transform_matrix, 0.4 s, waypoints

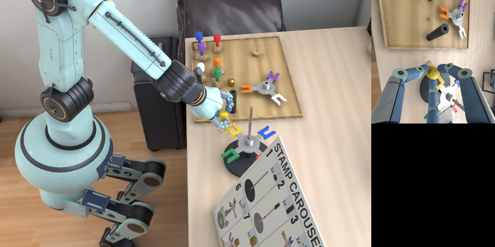R 465 6 840, 38 41 -83, 91 -31 26, 22, tips 0 -19 146, 17 9 146, -17 10 146. Base. Camera 573 -740 1644, -19 64 -74, 98 21 -7
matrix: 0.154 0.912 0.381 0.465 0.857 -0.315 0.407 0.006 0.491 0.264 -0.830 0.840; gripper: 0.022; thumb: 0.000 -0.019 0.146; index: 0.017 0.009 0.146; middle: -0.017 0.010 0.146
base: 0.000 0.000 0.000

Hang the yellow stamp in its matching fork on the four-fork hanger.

matrix: 0.128 0.929 0.347 0.499 0.877 -0.269 0.397 -0.024 0.462 0.253 -0.850 0.832; gripper: 0.008; thumb: 0.000 -0.011 0.143; index: 0.008 0.004 0.142; middle: -0.008 0.005 0.141
